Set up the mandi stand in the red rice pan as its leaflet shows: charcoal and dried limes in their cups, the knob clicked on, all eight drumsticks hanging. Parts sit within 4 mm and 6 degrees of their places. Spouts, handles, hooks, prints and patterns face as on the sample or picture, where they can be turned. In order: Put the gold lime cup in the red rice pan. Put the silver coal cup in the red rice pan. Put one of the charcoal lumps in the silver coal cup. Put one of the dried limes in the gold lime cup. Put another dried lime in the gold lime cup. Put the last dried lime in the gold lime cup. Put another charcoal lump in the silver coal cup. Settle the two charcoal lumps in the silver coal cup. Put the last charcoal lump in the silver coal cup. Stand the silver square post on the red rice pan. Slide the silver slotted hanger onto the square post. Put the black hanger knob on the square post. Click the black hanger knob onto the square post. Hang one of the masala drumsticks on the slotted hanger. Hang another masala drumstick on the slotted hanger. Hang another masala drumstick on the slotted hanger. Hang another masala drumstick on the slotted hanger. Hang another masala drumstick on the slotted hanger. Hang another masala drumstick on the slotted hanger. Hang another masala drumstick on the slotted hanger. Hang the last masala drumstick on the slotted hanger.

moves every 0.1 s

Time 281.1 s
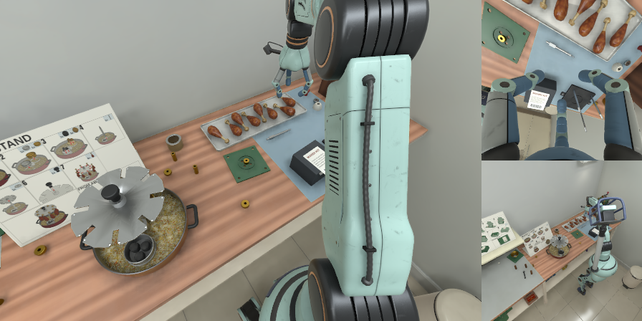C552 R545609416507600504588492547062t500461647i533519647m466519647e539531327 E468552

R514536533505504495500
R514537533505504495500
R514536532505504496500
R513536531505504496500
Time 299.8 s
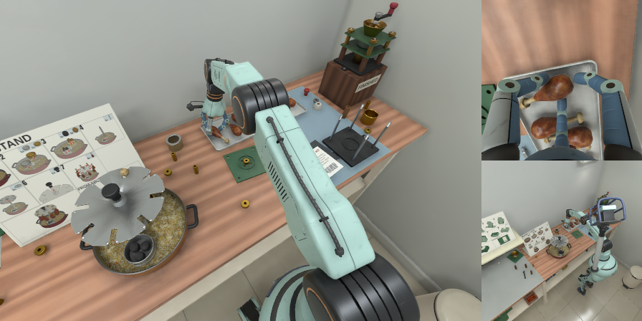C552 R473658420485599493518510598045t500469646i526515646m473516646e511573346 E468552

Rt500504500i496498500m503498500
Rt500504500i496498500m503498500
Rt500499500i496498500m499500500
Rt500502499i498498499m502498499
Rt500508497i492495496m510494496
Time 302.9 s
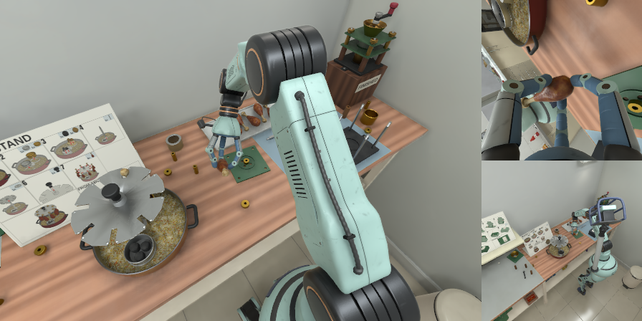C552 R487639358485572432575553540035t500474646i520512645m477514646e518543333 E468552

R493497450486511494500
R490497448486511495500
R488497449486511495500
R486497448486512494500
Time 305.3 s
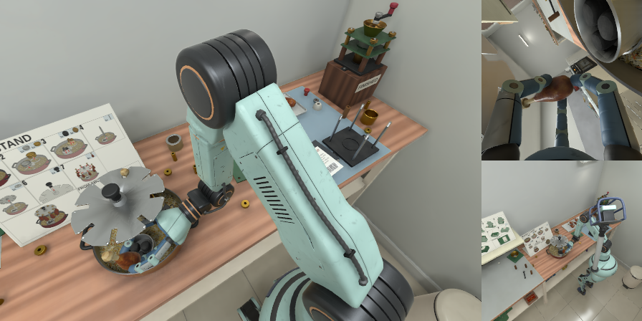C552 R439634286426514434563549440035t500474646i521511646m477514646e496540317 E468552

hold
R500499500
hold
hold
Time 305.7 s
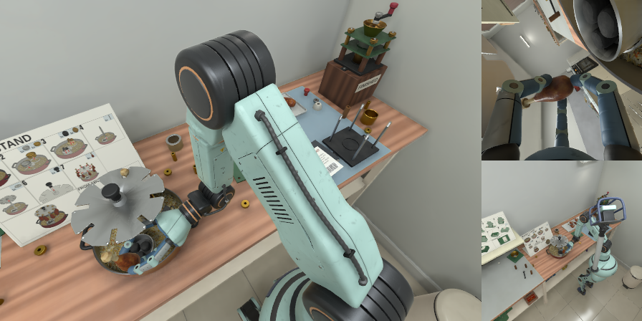C552 R439634286426514434563549439035t500474646i521511646m477514646e496540317 E468552

hold
R499498505
R499497510
R498497512500500501500
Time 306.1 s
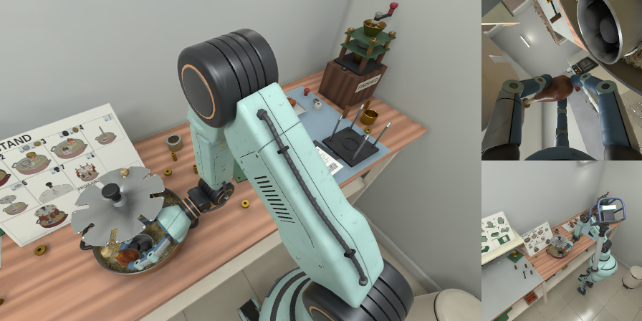C552 R438633289426513434563549439035t500474646i521511646m477514646e497540318 E468552

R498497512
R498499514
R497500515i485492493m515489493
R497501513
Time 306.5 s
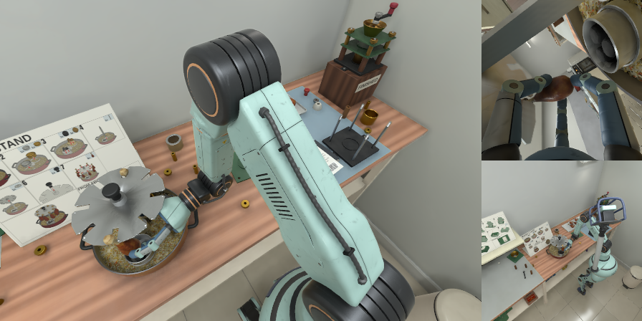C552 R437633295426513434562550440035t500474646i521512646m477513646e498540320 E468552

R498501511
R498502509
R499503506
R499504504
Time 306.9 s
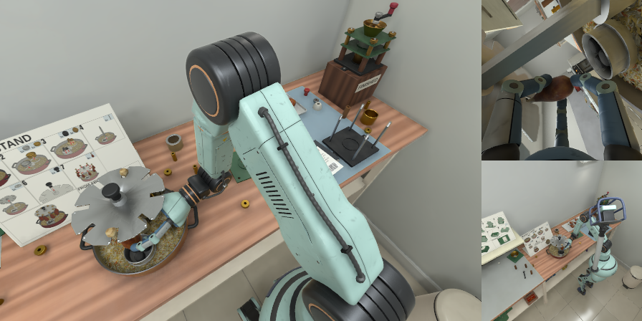C552 R437634298426513434562550440035t500474646i520512646m477513646e498542321 E468552

R499504502
R500503500
hold
hold
hold
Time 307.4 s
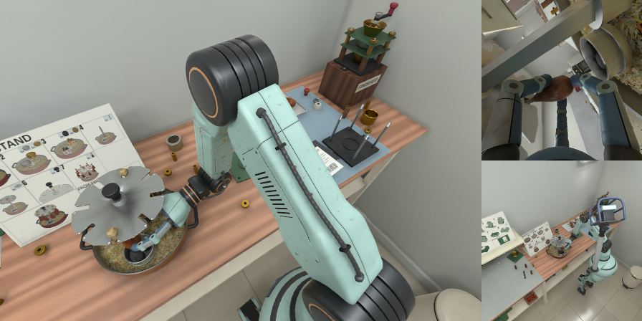C552 R436635299426513434562550440035t500474646i520512646m477513646e498543322 E468552

Rt500507497i493496497m508494497
Rt500501500i499500500m501500500
Rt500498500i502501500m498501500
Rt500496500i503502500m497502500
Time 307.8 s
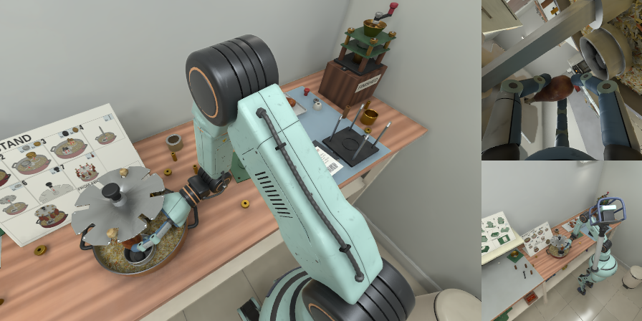C552 R437635298426513434562550440040t500472646i522513646m475515646e498543322 E468552

Rt500493500i508504500m494503500
Rt500493500i508505500m494503500
Rt500496500i507504500m497501500
Rt500499500i502502500
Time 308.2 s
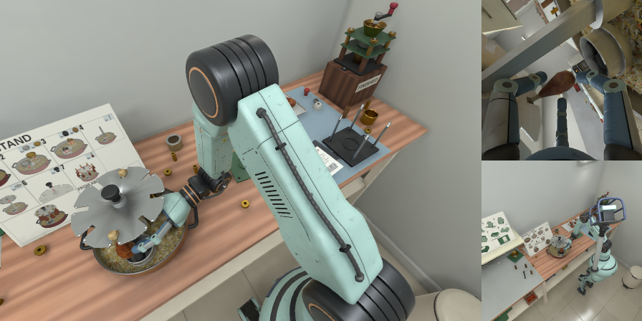C552 R436635298426513434562550440054t500465646i530517646m470518646e498543322 E468552

hold
Ri499500500
hold
hold
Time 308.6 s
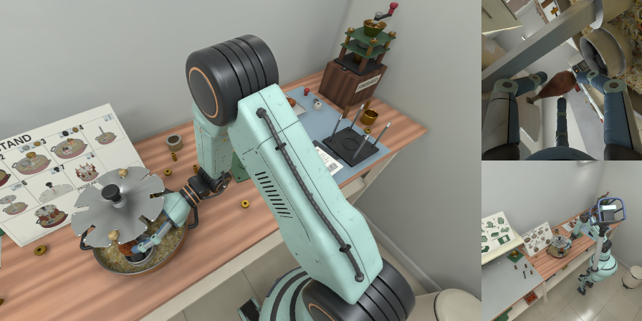C552 R436635298426513434562550440054t500465646i530518646m470517646e498543322 E468552

hold
hold
hold
hold
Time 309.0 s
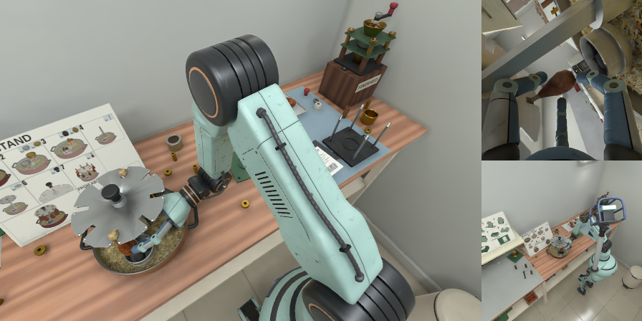C552 R436635298426513434562550440054t500465646i530518646m470517646e498543322 E468552

hold
hold
hold
hold
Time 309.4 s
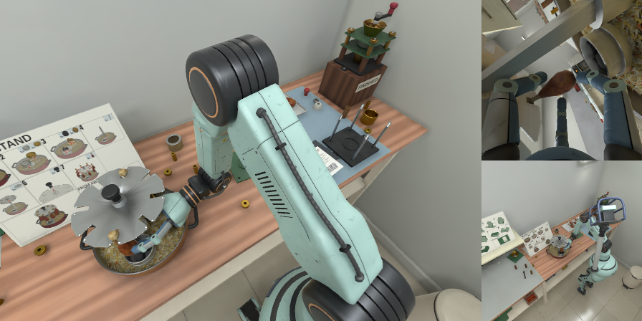C552 R436635298426513434562550440054t500465646i530518646m470517646e498543322 E468552

hold
hold
hold
R505498504t500499500i501500500m499501500
R511495510
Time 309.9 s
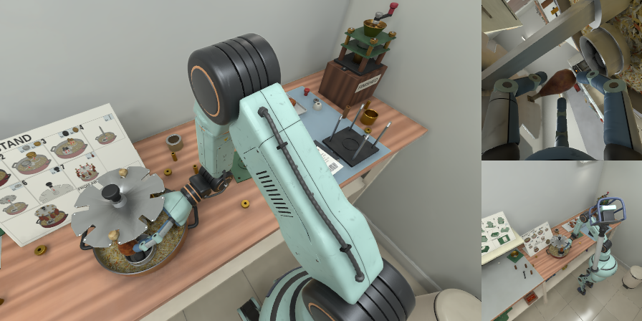C552 R438634300426513434562550440054t500465646i530518646m470517646e499543322 E468552

R517490516
R521486518
R525491515499499496500
R528498510497498491500
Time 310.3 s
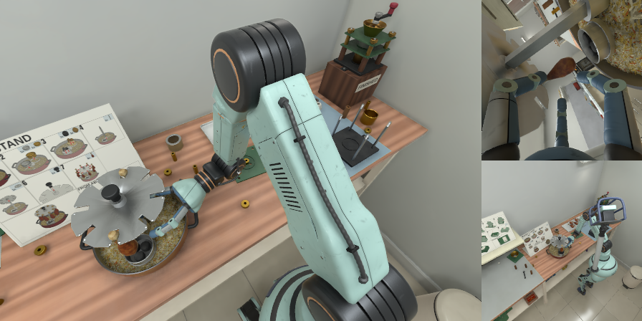C552 R448630306427516434565546439055t500464646i531518646m469518646e506539324 E468552

R533503509498496488500
R538506510500493486500
R540500516503488488500
R537493522506485492500
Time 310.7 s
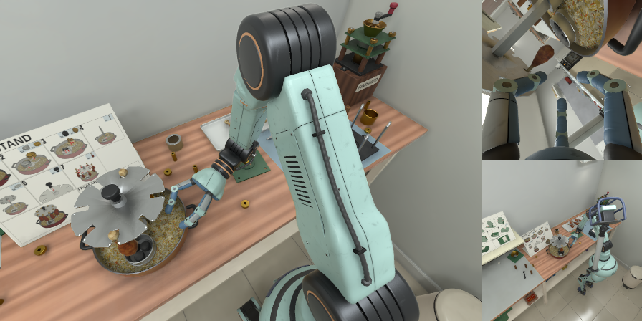C552 R465631312440529426579534449055t500464646i531518646m469518646e515535324 E468552

R532486525508484496500
R527481527509483499500
R522478528509483501500
R520477529509483503500
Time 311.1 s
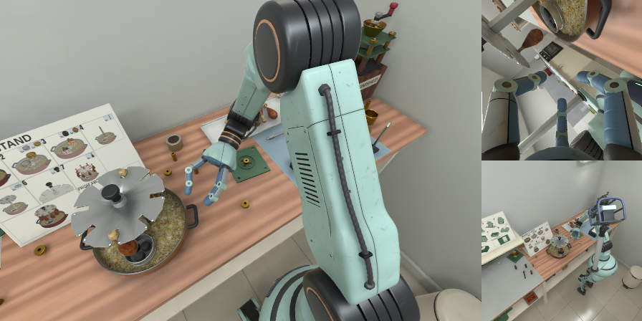C552 R478623324459541418589538475055t500464646i531518646m469518646e520531323 E468552

R518477528509484504500
R517477528509484505500
R516478527509484505500
R515479527509485505500
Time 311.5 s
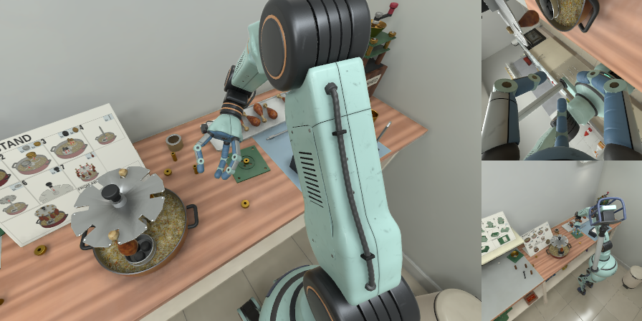C552 R486613336476551417589546502055t500464646i531518646m469518646e522529322 E468552

R515481527509485506500
R515482527509485506500
R515483528509485505500
R515484529510485506500
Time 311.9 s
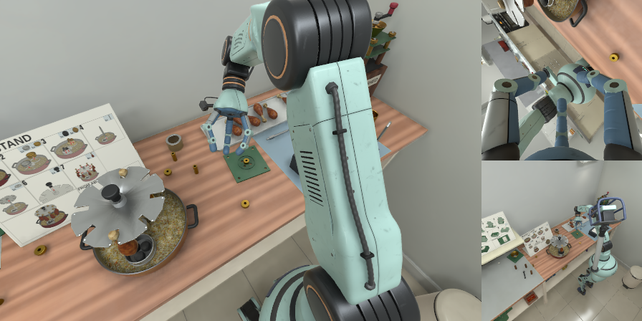C552 R494605348490561421581551529055t500464646i531518646m469518646e522530322 E468552

R514487529510486506500
R514490529511487506500
R515495530511487506500
R516498531511486506500
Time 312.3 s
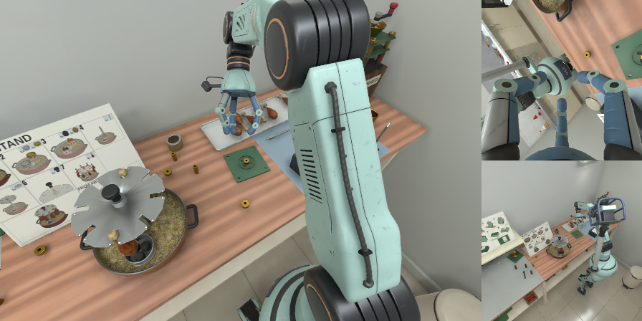C552 R501602362498573431568551553055t500464646i531518646m469518646e523531324 E468552

R516505532511487506500
R517511534512488507500
R517519535512488507500
R518525535513488506500
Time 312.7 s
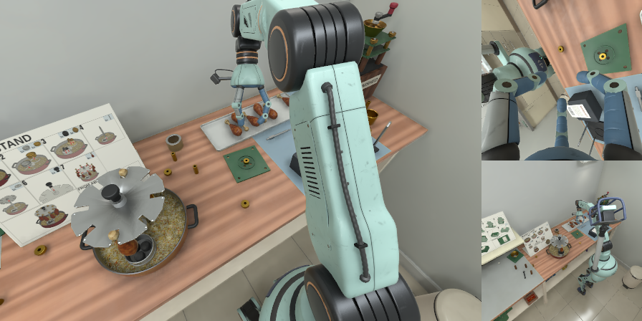C552 R508608378502584446551546573055t500464646i531518646m469518646e525535329 E468552

R518529535513489506500
R517532536512489506500
R517533535512489505500
R518534536513488504500
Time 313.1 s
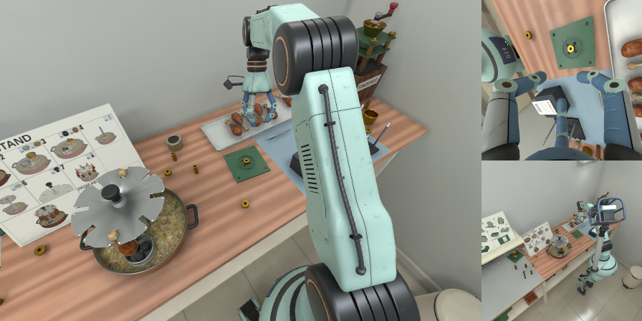C552 R517622394503592462533535588055t500464646i531518646m469518646e528541334 E468552

R518531536512487504500
R518528536512487504500
R517523536513487504500
R517519534513486504500
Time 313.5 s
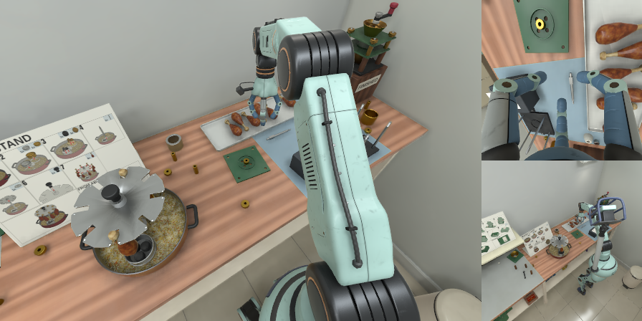C552 R525634410503598479513520597055t500464646i531518646m469518646e531547340 E468552

R517516533512485504500
R517514533512485503500
R516512532512486503500
R516510531511486503500
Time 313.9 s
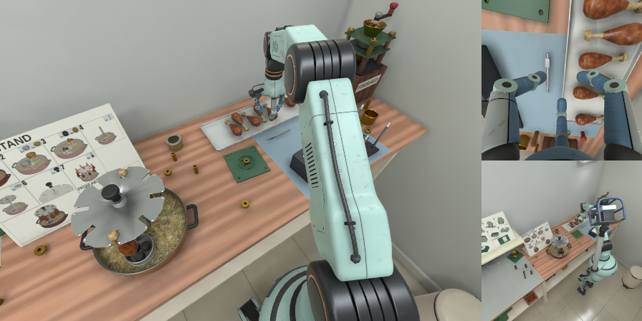C552 R532639425501600497489503599055t500464646i531518646m469518646e535552343 E468552

R515509530511487503500
R514509527510488503500
R512508523509490503500
R510507520508491502500
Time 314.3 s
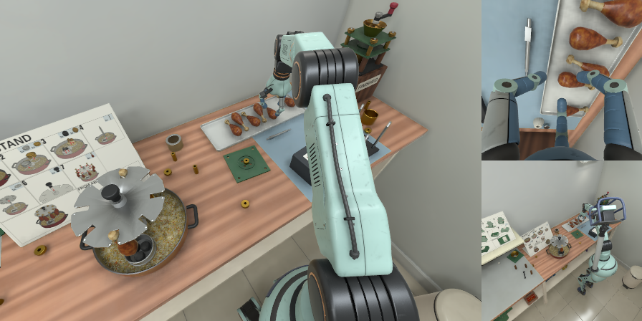C552 R538643437497599510472489596055t500464646i531518646m469518646e539557346 E468552

R508508517506492501500
R506508514505494501500
R504508509503496501500
R502506506502498501500
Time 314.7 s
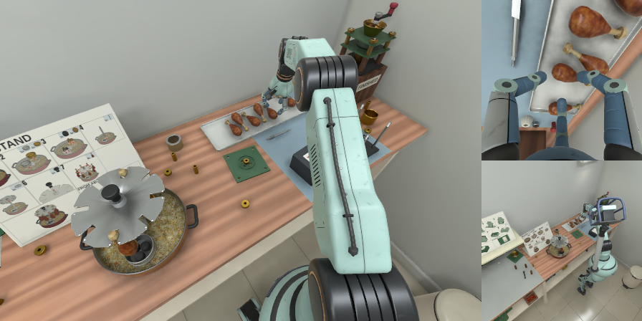C552 R540646442494599516464483592055t500464646i531518646m469518646e542561348 E468552

R501504502
R500502500
R500500500
hold
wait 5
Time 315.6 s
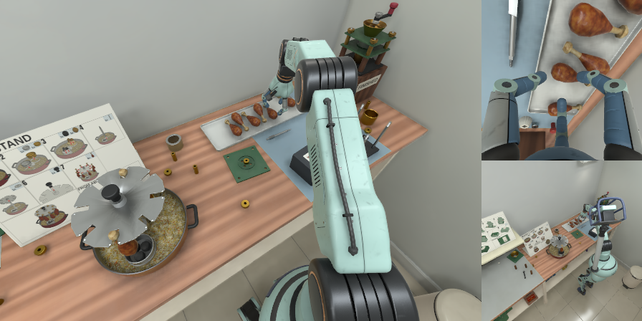C552 R540647443494598516465483592055t500464646i531518646m469518646e542562349 E468552

R498508500501499500500
R497516500
R497519501
R498519502
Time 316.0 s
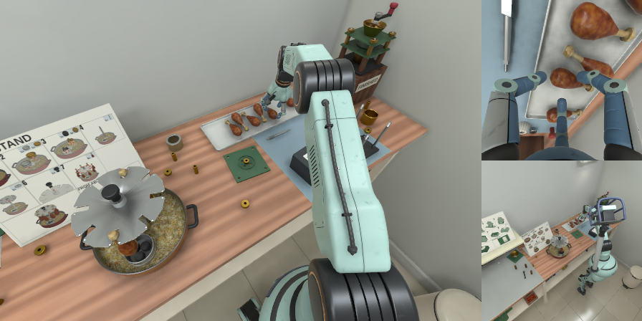C552 R540653443494598517464482591055t500464646i531518646m469518646e541564350 E468552

R499517502
R499512502
R499507501
hold
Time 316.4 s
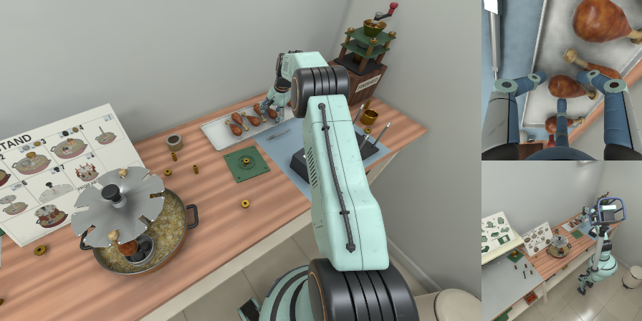C552 R539658443494598517464482591055t500464646i531518646m469518646e541568351 E468552

hold
hold
Rt500505500i496498500m504497500
hold
Ri496498500
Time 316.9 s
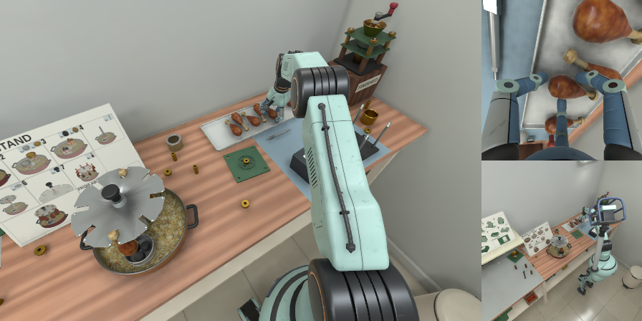C552 R539658443494598517464482591049t500468646i528516646m472516646e541568351 E468552

Rt500505500i496498500m504498500
Ri496498500m504498500
Rt500505500i496498500m504498500
Rt500500501i499499500m504498500
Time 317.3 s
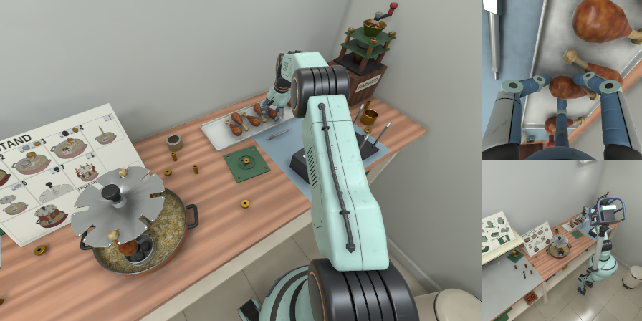C552 R539658443494598517464482591041t500472647i525515647m475514647e541568351 E468552

Rt500504498i494496498m506497498
Rt500510496i488492495m512493495
Rt500515494i482490492m517490492
hold
Rt500513495
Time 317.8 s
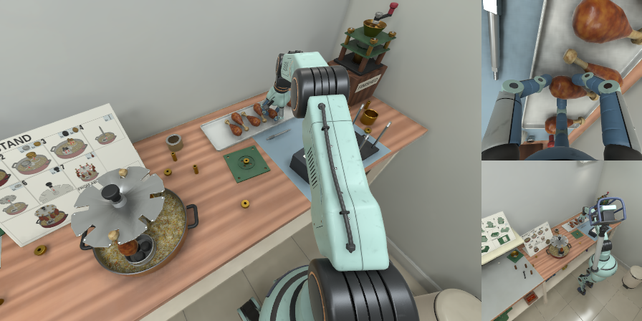C552 R539658443494598517464482591037t500474646i523514646m477513646e541568351 E468552

hold
hold
R500497500
R500494500
R498486499501502500500
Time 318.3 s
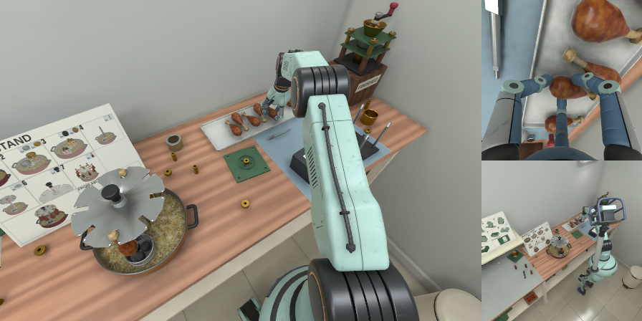C552 R539657443494598517464482591037t500474646i523514646m477513646e541567351 E468552

R494479499504504499500
R484473496507506498500
R474470491509508497500
R467468486510509498500
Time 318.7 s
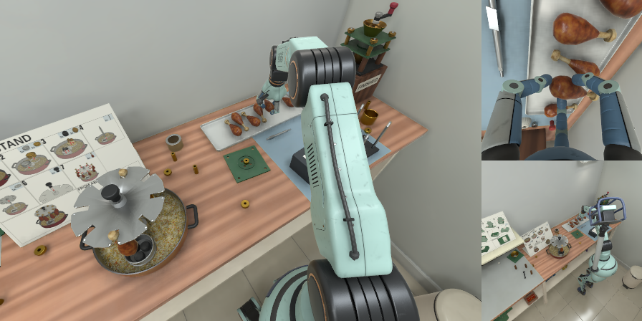C552 R533646442498596527471474592037t500474646i523514646m477513646e536554344 E468552

R463468482510507500500
R462469479508505501500
R463471478506503502500
R462472477505502502500
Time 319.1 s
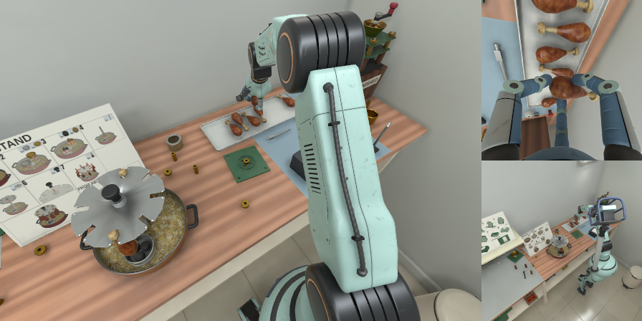C552 R516632434500592539479461590037t500474646i523514646m477513646e528537332 E468552

R462474476505501503500
R461475475505501503500
R461476474505501503500
R460478474505500504500
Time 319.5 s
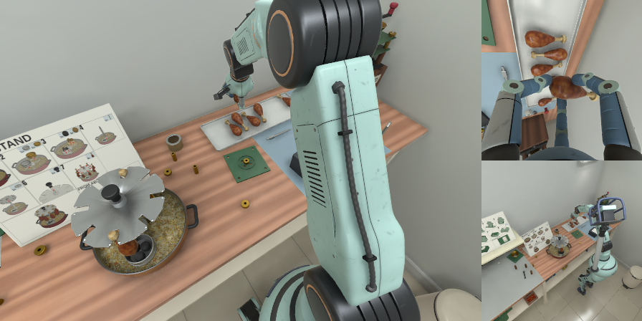C552 R498621423497588547483453587037t500474646i523514646m477513646e523527319 E468552

R461480474505500504500
R461482473505501503500
R458483471505501503500
R459486472505500504500
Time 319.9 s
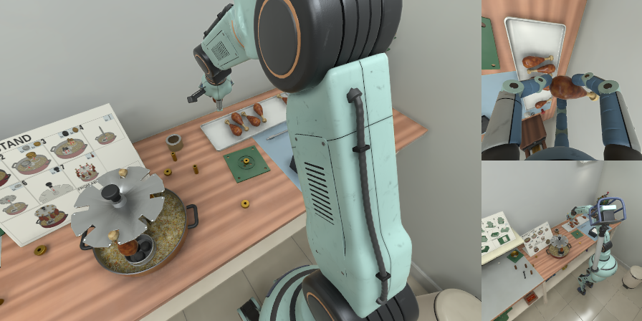C552 R480613411493584554486445583037t500474646i523514646m477513646e519521309 E468552

R458487472506500504500
R458489471506501504500
R457491470506501504500
R457494470506501504500
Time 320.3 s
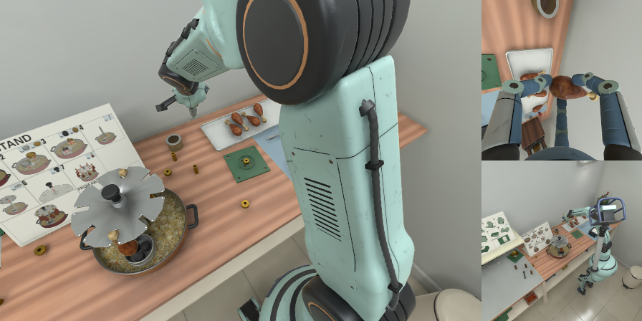C552 R461608399489578562490437577037t500474646i523514646m477513646e516517300 E468552

R457495470506502504500
R458497470506502504500
R457499471507502504500
R456501470507502504500
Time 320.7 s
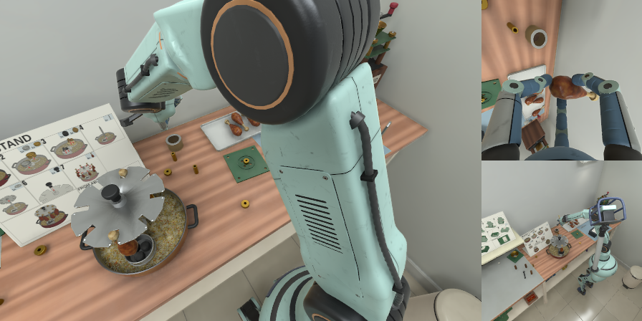C552 R442606386487570570496429570037t500474646i523514646m477513646e509518295 E468552

R457502470507502504500
R457503470507502504500
R457505470508502504500i485490492
R457506470508502503500
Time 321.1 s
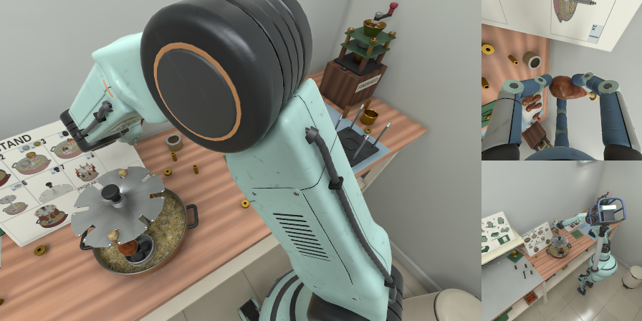C552 R423607373485561578503421562037t500474646i523513646m477513646e498523292 E468552

R458506470508502503500
R458507469508503504500
R458509469508503503500
R458510469508503503500
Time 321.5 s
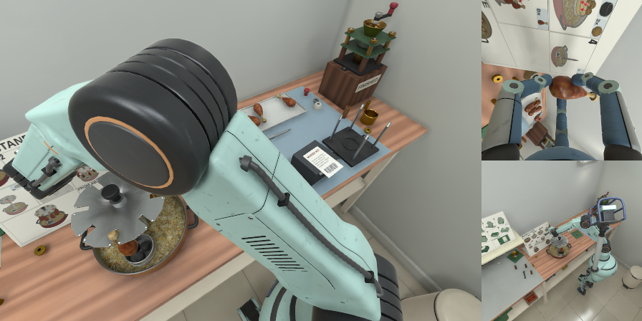C552 R404610360487550585509415552037t500474646i523513646m477513646e483532287 E468552

R458511469509503503500
R460512469509503503500
R461513468510503503500
R460515466511503502500
